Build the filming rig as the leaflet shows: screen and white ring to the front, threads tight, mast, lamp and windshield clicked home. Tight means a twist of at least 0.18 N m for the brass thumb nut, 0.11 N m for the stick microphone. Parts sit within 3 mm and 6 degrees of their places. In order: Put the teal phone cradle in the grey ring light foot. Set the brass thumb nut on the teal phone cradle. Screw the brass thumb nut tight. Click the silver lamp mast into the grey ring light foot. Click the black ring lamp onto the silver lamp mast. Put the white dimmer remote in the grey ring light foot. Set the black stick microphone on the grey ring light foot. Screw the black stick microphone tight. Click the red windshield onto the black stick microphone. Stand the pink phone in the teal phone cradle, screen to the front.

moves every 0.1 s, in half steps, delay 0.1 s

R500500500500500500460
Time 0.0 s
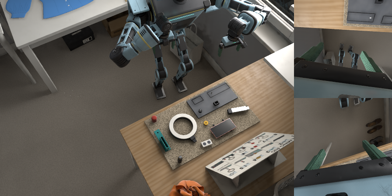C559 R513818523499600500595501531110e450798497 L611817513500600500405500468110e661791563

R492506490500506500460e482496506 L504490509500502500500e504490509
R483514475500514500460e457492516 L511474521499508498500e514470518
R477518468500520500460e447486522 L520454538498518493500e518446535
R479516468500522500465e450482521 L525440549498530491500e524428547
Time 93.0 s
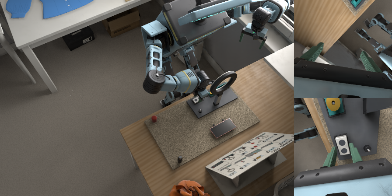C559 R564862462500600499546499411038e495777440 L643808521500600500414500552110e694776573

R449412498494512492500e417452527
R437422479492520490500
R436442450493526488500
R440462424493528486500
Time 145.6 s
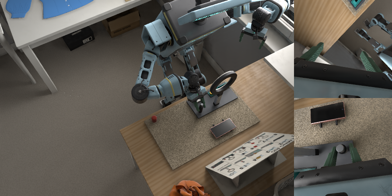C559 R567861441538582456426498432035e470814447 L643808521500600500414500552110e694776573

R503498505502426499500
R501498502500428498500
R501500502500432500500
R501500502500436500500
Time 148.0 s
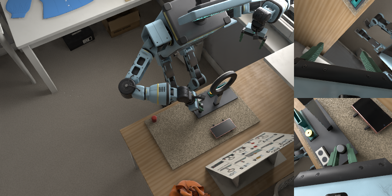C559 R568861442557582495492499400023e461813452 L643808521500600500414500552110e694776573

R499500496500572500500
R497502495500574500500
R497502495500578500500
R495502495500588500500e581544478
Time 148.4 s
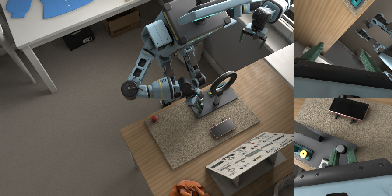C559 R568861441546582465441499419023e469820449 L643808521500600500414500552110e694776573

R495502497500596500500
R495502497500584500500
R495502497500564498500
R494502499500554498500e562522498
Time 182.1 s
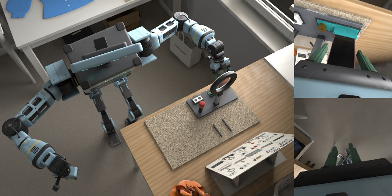C559 R386850337499600500400499504034e325794384 L606851484528581448588500548085e542807572

hold
L498500500500502500460
L500500500500502500460
L500500500500500500460
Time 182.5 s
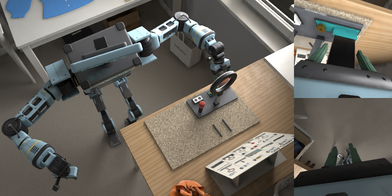C559 R386849337499600500400499504034e325794384 L607851485528581448588500547072e542807572

L500500500500500500490
L500500500500500500490
L500500500500500500490
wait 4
L500496500
L500494500
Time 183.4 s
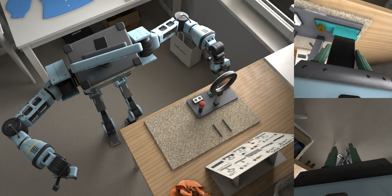C559 R386850337499600500400499504034e325794384 L607851485528581448588500547070e542806572

L500492498504500501500
L501494496507500504500
L503496497507498506500
L503498497507498504500
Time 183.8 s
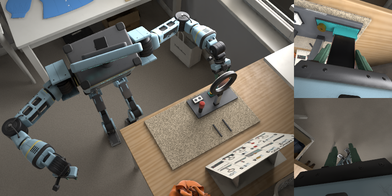C559 R386850337499600500400499504034e325794384 L607850484526584451588501548070e544805570

L502498499
L500498498502500500500
L500498500
hold
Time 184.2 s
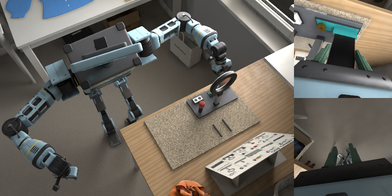C559 R386849337499600500400499504034e325794384 L607850484525585454588500548070e545804569

hold
L500502502498502500500
L500504502
L500504502
L500502500
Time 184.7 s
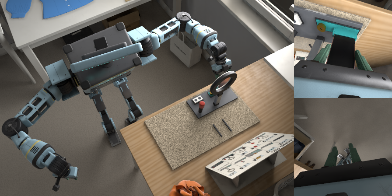C559 R386849338499600500400499504034e325794384 L607850484525584453588500547070e545804569

L500502500e500508498
L500502500
hold
L498500500
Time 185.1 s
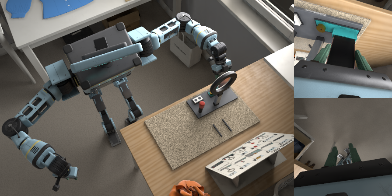C559 R386850337499600500400499504034e325795384 L607851484525585453588500547070e544805569

hold
L500500500
hold
hold
L500502500500500500514
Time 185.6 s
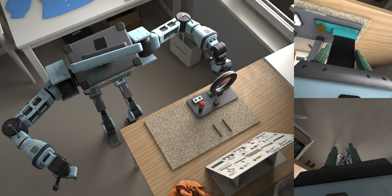C559 R386849337499600500400499504034e325795384 L607851484525584453588500547070e544805569

L500502500500500500511
hold
hold
hold
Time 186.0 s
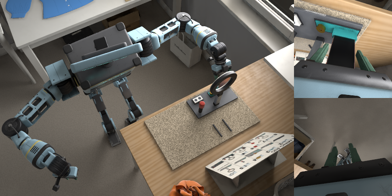C559 R386850337499600500400499504034e325795384 L607851484525585453588500547081e544805569

hold
hold
hold
hold
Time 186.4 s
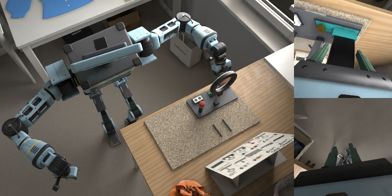C559 R386850337499600500400499504034e325795384 L607851484525584453588500547081e544805569

L493480511
L490456524500502500528
L501438537500504498500
L522430546499508498500e492506506
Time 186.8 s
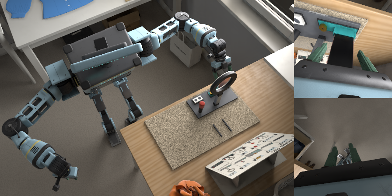C559 R386850338499600500400499504034e325795384 L606843489525584452589500546104e542805572

L550438557499510498500e503504497
L572450567500510498500e516494485
L581448565e527488474
L581440556500498500500
